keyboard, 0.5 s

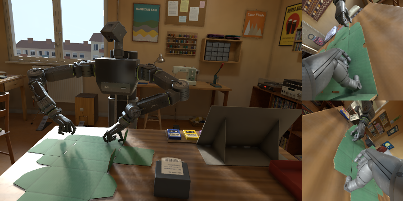R -416 474 1007, 16 97 -16, 94 -20 -29, 30, tips 13 10 91, 13 69 92, 5 37 62, -9 33 55, -18 33 50. L -172 493 986, 0 100 0, 96 0 28, 30, tips 13 -10 91, 13 -69 91, 5 -37 62, -8 -34 55, -18 -33 50. Base. Camera 494, 1 25 97, 100 -6 0

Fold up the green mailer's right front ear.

R> d4 f15 w1 i1 L> x1
